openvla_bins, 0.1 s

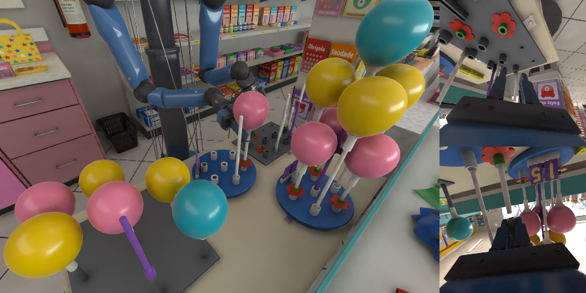R 93 -40 662, 52 69 -51, 84 -33 43, 17. L 205 -154 913, 56 70 44, 15 -61 78, 30. Base. Camera 1314, 1 -79 -62

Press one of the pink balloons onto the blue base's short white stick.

128 130 129 128 128 128 0 128 128 128 128 128 128 81 128 128 128
